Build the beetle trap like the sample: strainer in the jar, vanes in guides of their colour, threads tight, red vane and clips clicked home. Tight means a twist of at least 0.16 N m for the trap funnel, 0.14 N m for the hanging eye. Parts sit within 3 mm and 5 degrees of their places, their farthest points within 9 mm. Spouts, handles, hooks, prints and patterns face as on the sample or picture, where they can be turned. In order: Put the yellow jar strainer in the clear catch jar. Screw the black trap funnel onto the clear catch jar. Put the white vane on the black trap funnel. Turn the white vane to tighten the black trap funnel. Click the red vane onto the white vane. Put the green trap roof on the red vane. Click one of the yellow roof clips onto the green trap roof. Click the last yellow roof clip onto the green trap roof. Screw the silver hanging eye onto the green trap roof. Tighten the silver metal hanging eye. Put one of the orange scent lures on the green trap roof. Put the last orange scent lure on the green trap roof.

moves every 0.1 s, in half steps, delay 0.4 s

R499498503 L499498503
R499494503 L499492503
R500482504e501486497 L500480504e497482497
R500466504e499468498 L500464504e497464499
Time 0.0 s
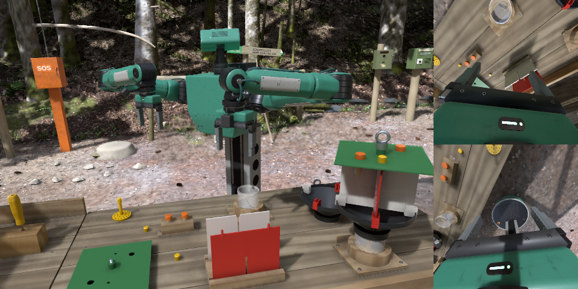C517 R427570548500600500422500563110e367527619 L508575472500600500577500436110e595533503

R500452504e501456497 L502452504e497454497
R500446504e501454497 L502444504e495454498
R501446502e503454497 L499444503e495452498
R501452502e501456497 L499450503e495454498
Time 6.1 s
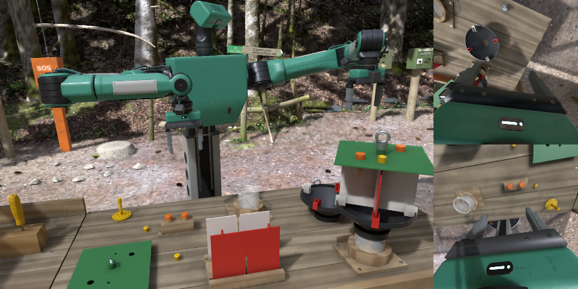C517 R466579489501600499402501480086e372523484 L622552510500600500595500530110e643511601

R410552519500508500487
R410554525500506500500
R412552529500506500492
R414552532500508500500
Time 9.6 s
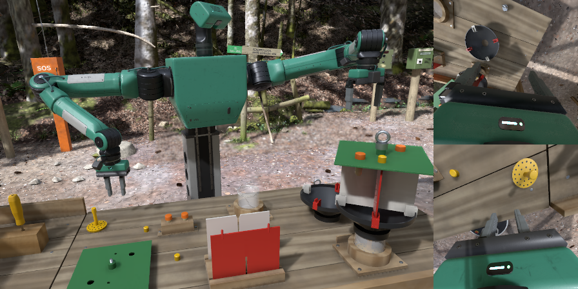C517 R397624506500600500400500499040e327527551 L622552510500600500595500530110e643511600

R463522462
R479524479
R493518494
R496510502
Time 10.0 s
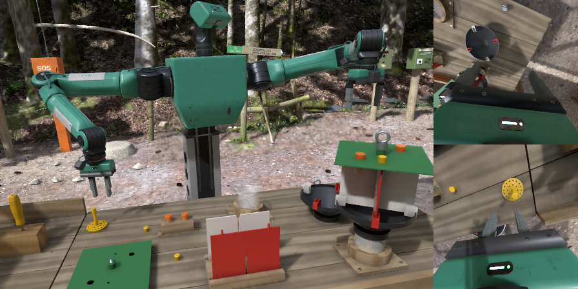C517 R386620495501600500400501499040e326525555 L622552510500600500595500530110e643511600

R499504503
hold
hold
hold
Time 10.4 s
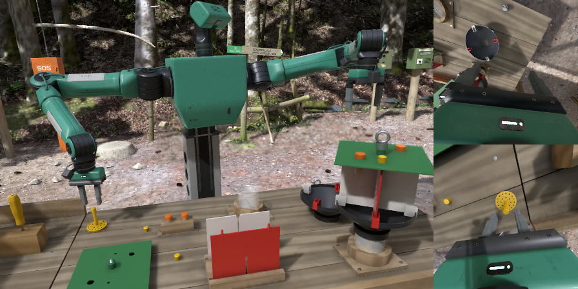C517 R381625489501600500400501499040e327526552 L622552510500600500595500530110e643511600

R501506502
R502514504498498501500
R501522502
R501528502
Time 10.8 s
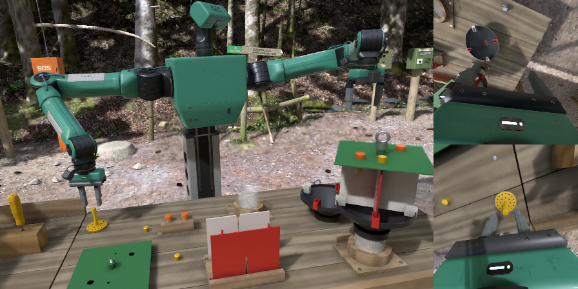C517 R381626489500600500400500499040e327526551 L622552510500600500595500530110e643511600

R501524502
R499516503501500502500
R499508503
R501502502500500500500
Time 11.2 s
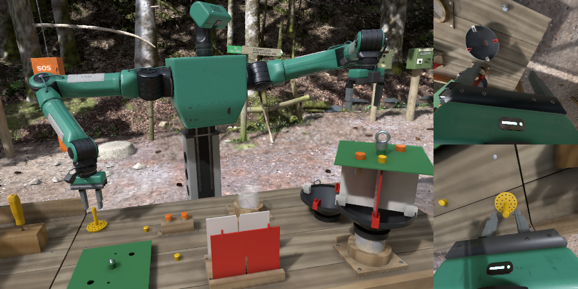C517 R381629489500600499400500498040e327526550 L622552510500600500595500530110e643511600

hold
hold
R499498503500500500460
hold
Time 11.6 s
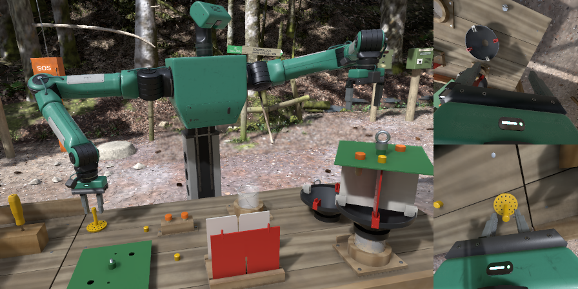C517 R381633489499600499400499498040e328527547 L622552510500600500595500530110e643511600

hold
hold
hold
hold
R500486500
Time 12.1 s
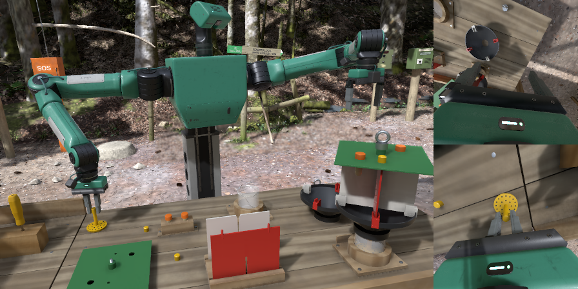C517 R382633489500600499400500498015e328527547 L622552510500600500595500530110e643511600

R504470500
R523454503
R548446505
R573446506
R588452506
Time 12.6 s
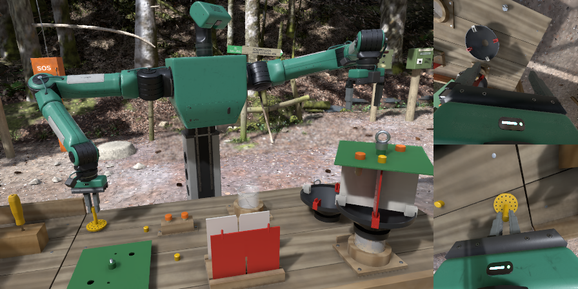C517 R382631489500600499400500498014e328527547 L622552510500600500595500530110e643511600

R595458507
R599462510
R600466512
R599470510e537514407
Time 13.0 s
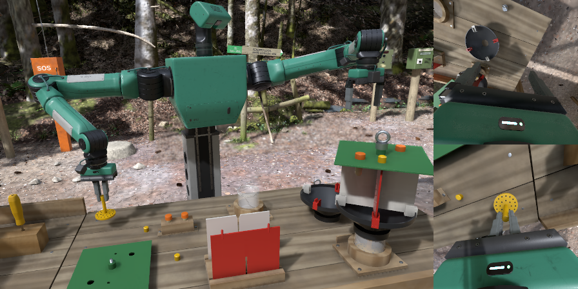C517 R394620490499600499400499498014e328527546 L622552510500600500595500530110e643511600

R599474510e545508401
R599476510e555510398
R602476511e569512394
R602478511e576508396
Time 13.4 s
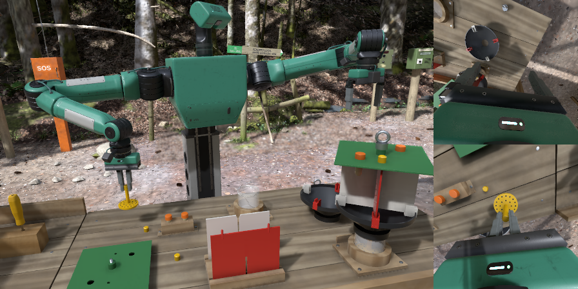C517 R415612492499600499400499498014e333532531 L622552510500600500595500530110e643511600

R601480514
R601480514
R602482511
R602486511
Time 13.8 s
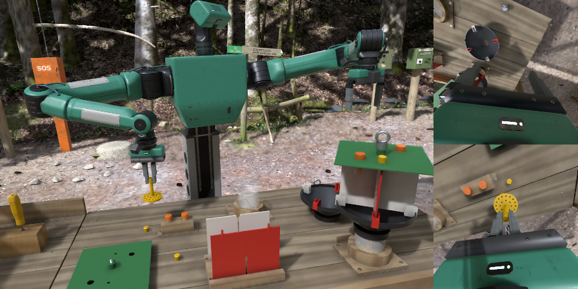C517 R437607494499600499400499498014e345534509 L622552510500600500595500530110e643510600

R602486513
R601486514e613504440
R600488512e613500449
R601490514e613504458
